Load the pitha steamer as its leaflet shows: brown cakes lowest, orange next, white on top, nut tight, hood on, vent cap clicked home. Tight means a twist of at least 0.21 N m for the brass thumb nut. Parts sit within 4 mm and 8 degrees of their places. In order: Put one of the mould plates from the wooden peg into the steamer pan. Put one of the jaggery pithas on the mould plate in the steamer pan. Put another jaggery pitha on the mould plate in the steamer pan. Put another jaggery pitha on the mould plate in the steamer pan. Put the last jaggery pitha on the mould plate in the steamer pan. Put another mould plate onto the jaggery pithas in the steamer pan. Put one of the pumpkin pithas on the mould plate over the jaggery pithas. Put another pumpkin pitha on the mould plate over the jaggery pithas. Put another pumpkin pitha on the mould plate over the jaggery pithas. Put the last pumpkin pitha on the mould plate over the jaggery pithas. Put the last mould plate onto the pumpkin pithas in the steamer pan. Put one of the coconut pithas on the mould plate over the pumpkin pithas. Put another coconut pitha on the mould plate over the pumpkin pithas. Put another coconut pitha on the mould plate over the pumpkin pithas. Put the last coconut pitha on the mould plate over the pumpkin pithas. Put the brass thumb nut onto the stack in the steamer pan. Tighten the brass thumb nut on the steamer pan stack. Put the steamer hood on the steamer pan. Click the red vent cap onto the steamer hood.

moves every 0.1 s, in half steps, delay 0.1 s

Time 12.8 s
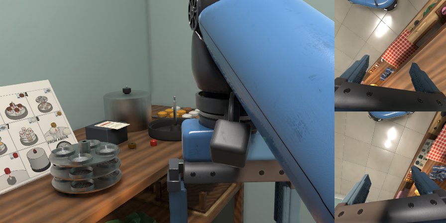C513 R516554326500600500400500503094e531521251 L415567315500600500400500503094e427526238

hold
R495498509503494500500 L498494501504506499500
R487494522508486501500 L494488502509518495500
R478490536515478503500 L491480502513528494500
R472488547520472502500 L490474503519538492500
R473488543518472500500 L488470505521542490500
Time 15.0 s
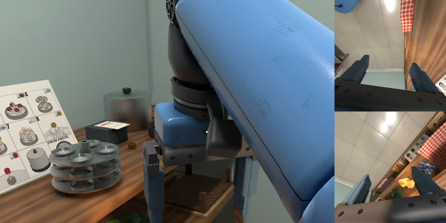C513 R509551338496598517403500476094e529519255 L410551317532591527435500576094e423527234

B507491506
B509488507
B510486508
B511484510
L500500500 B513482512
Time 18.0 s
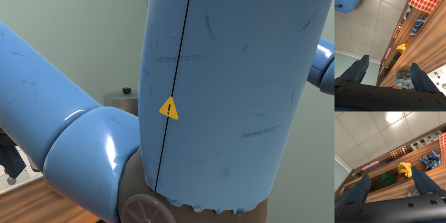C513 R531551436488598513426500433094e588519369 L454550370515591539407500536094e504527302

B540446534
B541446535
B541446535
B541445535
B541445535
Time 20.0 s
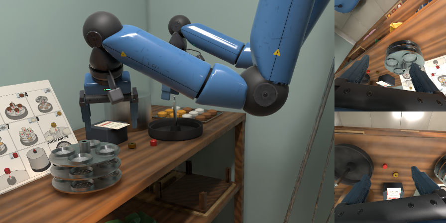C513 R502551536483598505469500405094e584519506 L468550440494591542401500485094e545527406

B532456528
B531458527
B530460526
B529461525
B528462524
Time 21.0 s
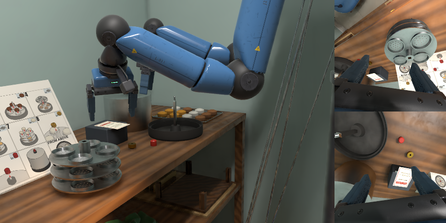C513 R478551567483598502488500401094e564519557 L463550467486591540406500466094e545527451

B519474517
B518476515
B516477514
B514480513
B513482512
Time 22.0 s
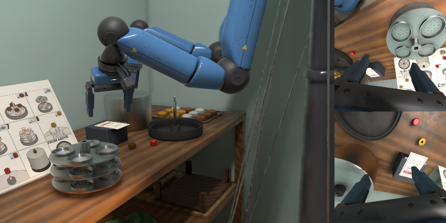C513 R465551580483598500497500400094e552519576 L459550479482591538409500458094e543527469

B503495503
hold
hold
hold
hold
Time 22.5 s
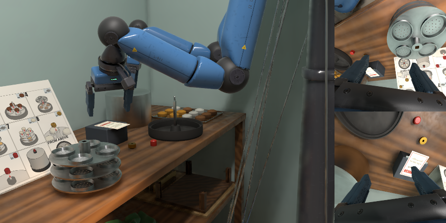C513 R465551581483598500498500400094e551519579 L459550480482591538410500457094e543527471

hold
hold
R521510506501502504500 L489506493503490503460
R543520511501504510500 L477512482508480506460
R561530514500504513500 L470518473513472510460
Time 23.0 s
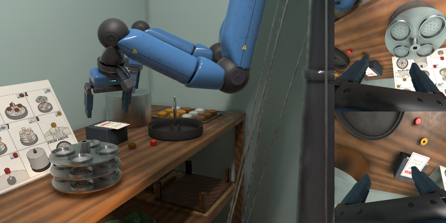C513 R468553581480598501496500400094e553520578 L457552478479590539412500453094e543527471

R574536517500506516500 L463520468516466513464
R578538518501506517500 L462520467516464513500
R579540520501506517500 L462520467513464513500
R576540520501506517500 L468518474511472509500
R571536519502506514500 L479512484508482506500
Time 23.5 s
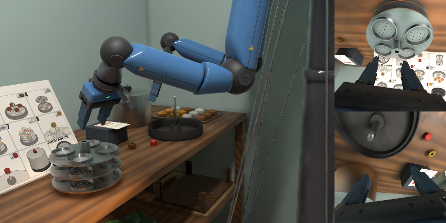C513 R488563586466594503491500400094e582528578 L447557470458581540431500428052e546527470

R554528515502506512500 L489504491504490505500
R539518509502504509500
R519508505501502504500
hold
hold
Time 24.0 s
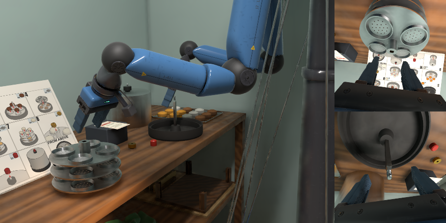C513 R499568589458591505487500401094e602528576 L445558468453579540435500424052e547527470

R500502500
L500500500
L498506501500494500500
L494514505500484500500
L489524509500476500500
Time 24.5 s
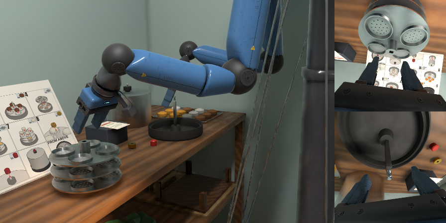C513 R499568589458591505487500401094e602528576 L445559469452579538438500421052e548528470

L488532510500468500500
L488534510500472500500
L490534506500482500500
L493532504500490500500
L495530504
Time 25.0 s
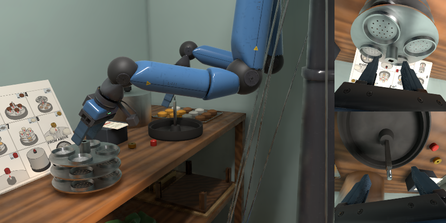C513 R499568589458591505487500401094e602528576 L441568471445579527457500410052e552528472

L497520503
L498508501
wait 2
L502500499500500500460
L502500499500500500460
L500500500500500500460
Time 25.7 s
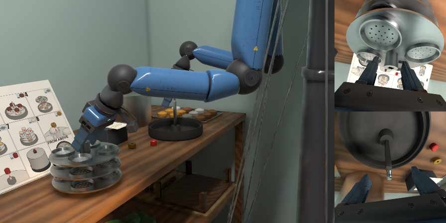C513 R499568589458591505487500401094e602528576 L441572471444579526457500410052e552528472

hold
L500498500500500500460
L500498500500500500468
hold
hold
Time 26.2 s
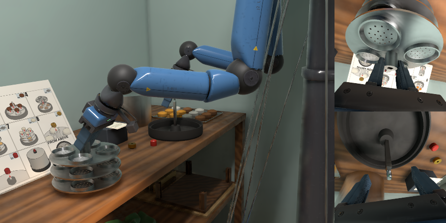C513 R499568589458591505487500401094e602528576 L441572471444579526457500410029e552528472

R503486500 L500484500
R510464499 L500460500
R517444502 L506438510500504500500
R522432508 L517430530500510500500
R528444531500502500500 L531442555500518500500
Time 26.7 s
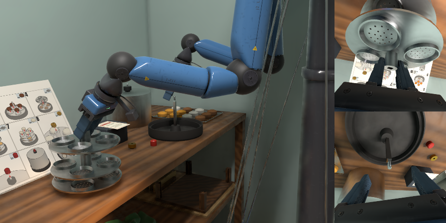C513 R501559589458591506487500401094e602528576 L442562473445579527456500410029e551528472

R537474566 L542466582500526500500
R542500588500504500500 L551484598500532500500
R543514592500506500500 L555490603500534500500
R544528591 L553490601501534502500
R542538588500504500500 L555490600503534500500
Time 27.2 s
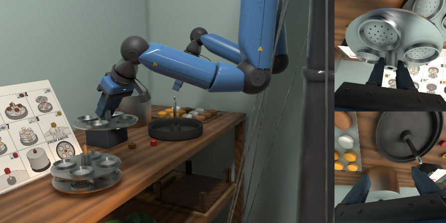C513 R513557611458591506484499401094e604527570 L456555499455579541431499427029e560529474

R539544584500504500500 L556492599502532499500
R538548583502504499500 L555492600500532500500
R538548583502506499500 L555492600502534499500
R538548583 L555492600502534499500
R532542572503504500500 L555492600501534502500
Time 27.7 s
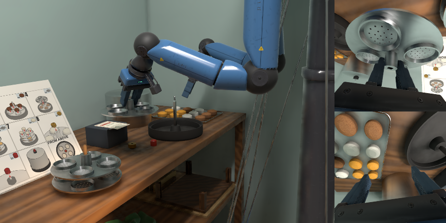C513 R524569634458591507481499402094e598528568 L471553526470579553413500452029e562529474

R525530555 L556494599501534502500
R516518531 L555494597502534499500
R507508512 L555496597502534499500
R501502502500502500500 L555496597502532499500
R500500500 L555496597502532499500
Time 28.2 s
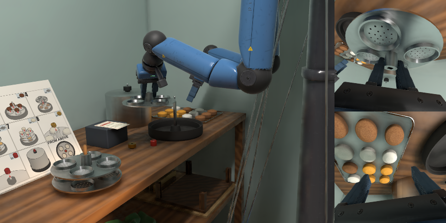C513 R528574642458590509479500402094e596528570 L487552553488579560402500481029e557528476

L555496597500534500500
L556498599500534500500
L555498597502532499500
L554496596502532499500
L548496582501528502500
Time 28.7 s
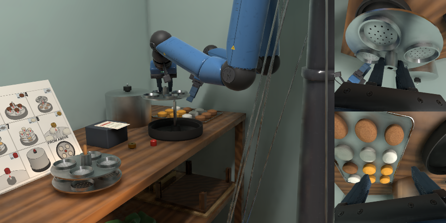C513 R528574642458591509479500402094e596528570 L502551580507579561401500512029e549527487

L537498563501522502500
L522498539502514499500
L508498516
hold
hold
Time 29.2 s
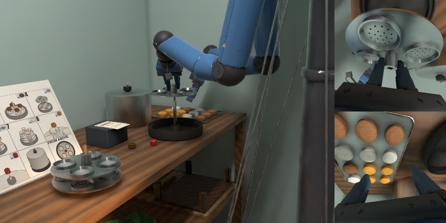C513 R528574642458591509479500402094e596528570 L507551589514579560403500523029e546525493

hold
L502498499
L502504499
L501514502
L501522502
L500520500
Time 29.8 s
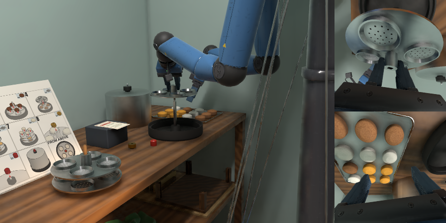C513 R528574642458590509479500402094e596528570 L508553589514579560403500523029e547526492

L499512498
L499506498498500501500
hold
hold
hold
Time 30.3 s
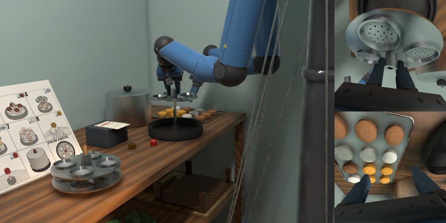C513 R528574642458590509479500402094e596528570 L508556589514579559403500523029e547526492

L500512500
L500524500
L500530500
L500532500
L497542500
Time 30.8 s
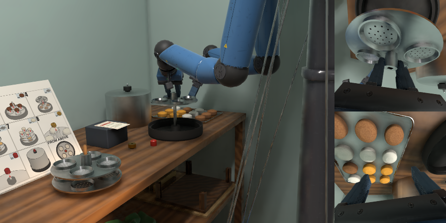C513 R528574642458590509479500402094e596528570 L508560589514579559403500523029e547526491

L497552500
L497556500
L497556500
L497554500
L497552500
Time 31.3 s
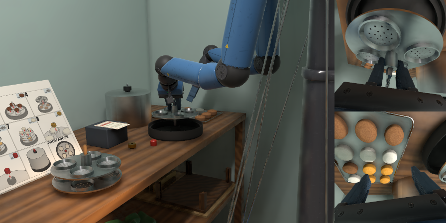C513 R528574641458590509479500402094e596528570 L508576589514579559403500523029e548526491

L497544500
L496532501500500500523
L496516501
L496506501
L500502500
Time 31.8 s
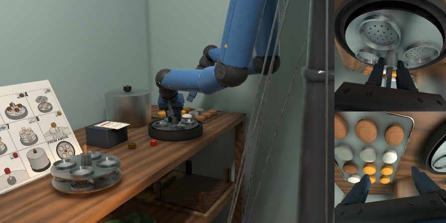C513 R528574642458590509479500402094e596528570 L508585589514579560403500523037e547526491

hold
hold
hold
hold
hold
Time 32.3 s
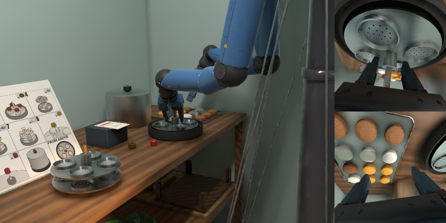C513 R528574642458590509479500402094e596528570 L508585589514579559403500523052e547526491

R523508518498508494463 L498476494
R546520537495516488500 L496450485
R564528551493522482500 L496438480
R576532559493526480500 L494438474500498500500
R581534563492528478500 L477450454503488500500
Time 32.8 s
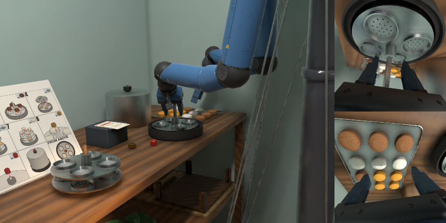C513 R536578648466594509469498405087e594528572 L507576586514579560403500523052e549527489

R577532558492528478500 L459470430504478499500
R561524545494522484500 L449490415506472501500
R544516531497516487500 L444502411506470501500
R524508516 L443508407506468501500
L443508410507468502500
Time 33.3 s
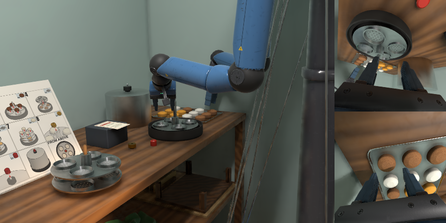C513 R554586662484598509449499414057e590528581 L496569568501577564400499503052e556528478

L443510410507466502500
L441510408506466501500
L443510407506468501500
L444508411504468502500
L457508429504474502500
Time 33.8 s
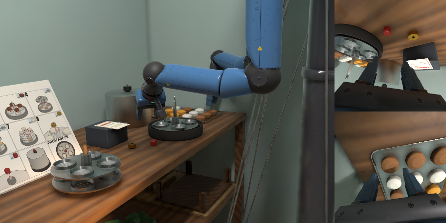C513 R555586663485598509448500415057e589528582 L480571542481573566404500473052e565528472

L469506450503482500500
L484504474
hold
hold
hold
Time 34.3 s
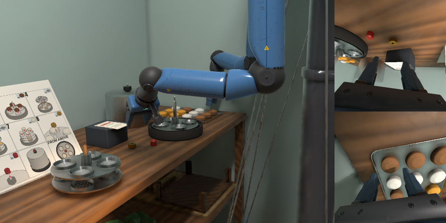C513 R555586663485598509448500415057e590528582 L473572531472571565409500460052e567528472

R502524499
R502548496
R500552497
R500540500
R500520500
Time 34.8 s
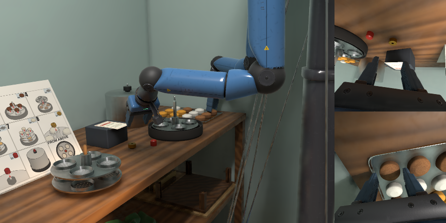C513 R555594662485599509448500415057e589528582 L473572531472571564409500460052e567528472

R500506500
hold
R500498500500500500484
hold
hold
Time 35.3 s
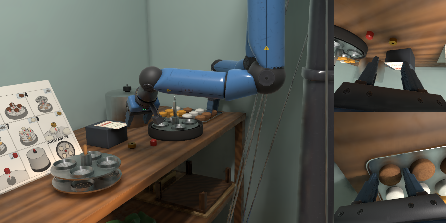C513 R555597662485599509448500415057e589528582 L473572531472571564409500460052e567528472

hold
hold
hold
hold
R500500500500500500504
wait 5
R500494500
R500486500
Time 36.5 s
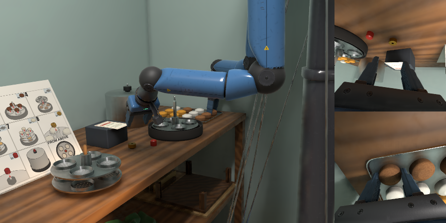C513 R555597662485599509448500415048e589528582 L473572531472571564409500460052e567528472

R502478499
R502472499
R499462496
R494456487
R483466467500498500500
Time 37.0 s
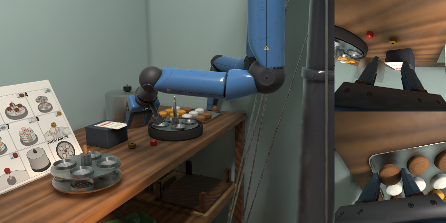C513 R555590662485598509448500415048e590528581 L473572531472571564409500460052e567528472

R472478448500496500500
R465486433500494500500
R460492424498494501500
R456496417498494501500
R454496414500494500500
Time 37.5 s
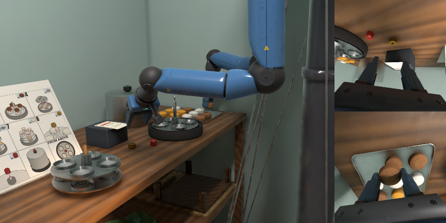C513 R547584647485599509451500413048e594528572 L473572531472571564409500460052e567528472

R454496411500494500500
R454496408498494501500
R456494409498492501500
R456494409498492501500
R457496408498494501500
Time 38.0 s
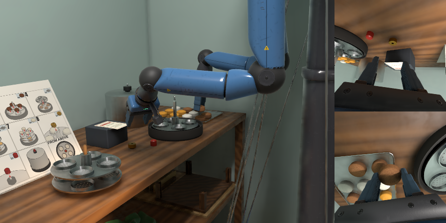C513 R535583623485599508456501410048e604527566 L473572531472571564409500460052e567528472

R459494407498494501500
R461494407497494503500
R465496412498494501500
R474496431498494501500
R480496451
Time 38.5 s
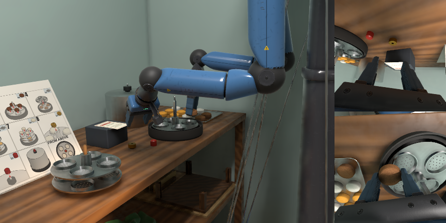C513 R524581598485599508461501408048e610526572 L473572531472571564409500460052e567528472

R489498475
R496500493
hold
R500500500
R500502500
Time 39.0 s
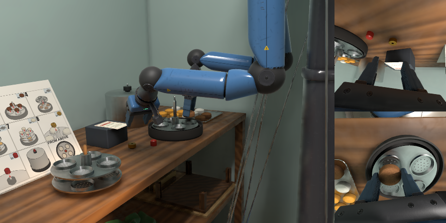C513 R521581591484598506463500407048e610527574 L473572531472571564409500460052e567528472

R500512500500498500500
R500522500
R500526500
R500522500500500500510
R500514500500500500509
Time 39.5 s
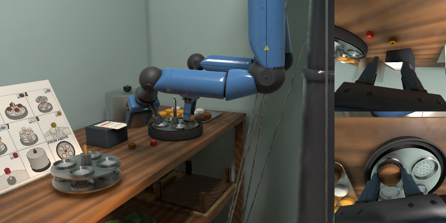C513 R521586591484599506464500407048e610527574 L473572531472571564409500460052e567528472

hold
R500502500
hold
hold
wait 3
R500474500
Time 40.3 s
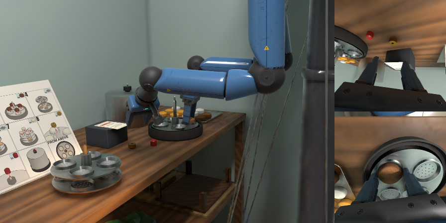C513 R521587591484599506464500407057e610527574 L473572531472571564409500460052e567528472

R502452506
R514458533500504500500
R524474560500508500500
R530494579500510500500
R533512590502510499500
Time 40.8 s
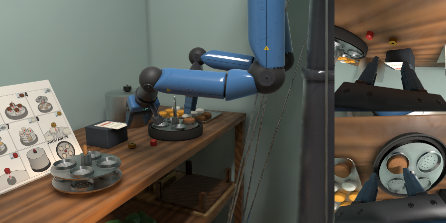C513 R524579598484598506461499408057e610526572 L473572531472571564409500460052e567528472

R533520592502512499500
R533522592502512499500
R534520591502510499500
R532518585502510499500
R525514568503508500500
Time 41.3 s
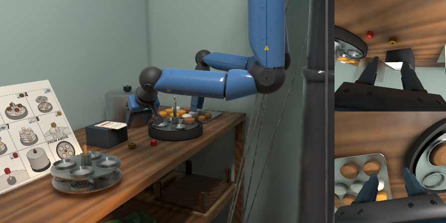C513 R533583623485599507452499412057e604527567 L473572531472571564409500460052e567528472

R519510547503506500500
R511506525
hold
hold
hold
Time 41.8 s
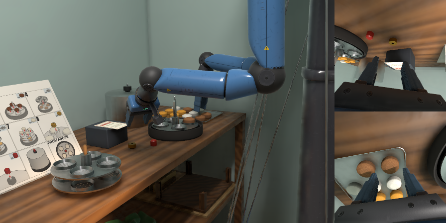C513 R538586634485598509448500415057e599528568 L473572531472571564409500460052e567528472

R499524498
R497548500
R500550500
R500538500
R500520500
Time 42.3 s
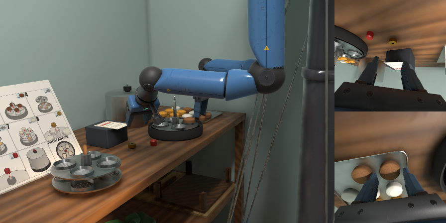C513 R537594633485599509448500415057e599528569 L473572531472571564409500460052e567528472

hold
hold
R502500499500500500483
hold
R500500500
hold
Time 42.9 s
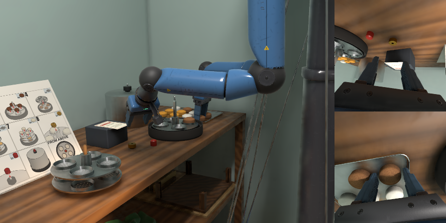C513 R537597633485598509448500415057e599528569 L473572531472571564409500460052e567528472

hold
hold
R500496500
R500478500
R500458497500502500504
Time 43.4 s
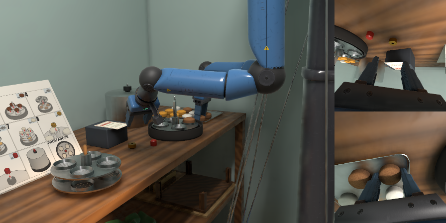C513 R537596633485598509448500415048e599528569 L473572531472571564409500460052e567528472

R495440481
R491434461499502498500
R483450433499504498500
R476470408498508501500
R473480400498508501500
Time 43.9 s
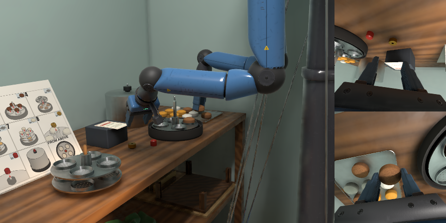C513 R535582625486599510446501416048e603527567 L473572531472571564409500460052e567528472

R472484398498508501500
R471488399498508501500
R463490400498506501500
R458494402497506500500
R450500406497508500500
